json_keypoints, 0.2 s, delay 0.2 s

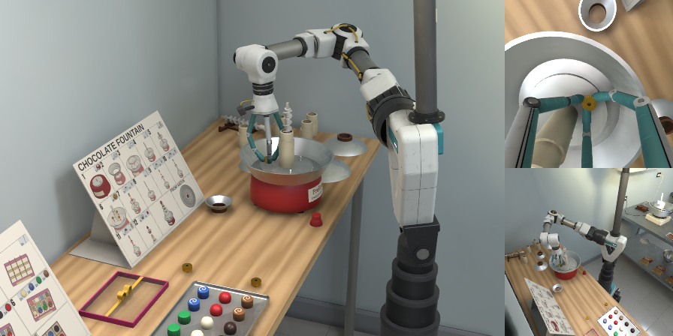R 383 -324 123, -8 4 -100, 7 -100 -4, 18, tips 0 -15 198, 16 5 198, -14 4 198. Base. Camera 481 1831 1078, -2 -91 -42, -100 2 0
{"arm": {"points": [393.0, -328.4, 242.9, 381.5, -304.9, 124.3, 384.2, -342.7, 122.6], "thumb": [0.0, -15.2, 198.2], "index": [15.7, 4.9, 197.9], "middle": [-13.9, 3.5, 198.1]}, "base": [0.0, 0.0, 0.000]}

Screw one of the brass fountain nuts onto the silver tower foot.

{"arm": {"points": [393.4, -330.0, 243.8, 386.3, -313.4, 124.6, 384.1, -335.8, 123.8], "thumb": [0.0, 2.4, 191.7], "index": [-10.4, 0.9, 188.9], "middle": [5.1, -9.3, 189.1]}, "base": [0.1, -0.1, 0.000]}
